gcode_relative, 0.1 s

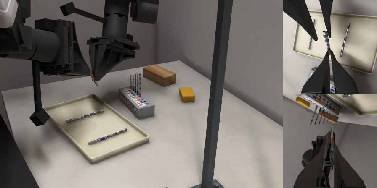R 342 20 121, 85 37 -37, -48 84 -26, 17. L 379 37 100, -34 -41 -84, -35 89 -29, 4. Camera 84 -642 417, 46 77 -44, 86 -52 0

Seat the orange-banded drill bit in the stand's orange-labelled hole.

T1 G91 G1 X-0.3 Y-0.9 Z-0.9 A-0.4 B0.2 C-0.1 S17.5
T2 G91 G1 X-0.9 Y-0.6 Z-0.2 A0.2 B1.5 C0.2 S0.0
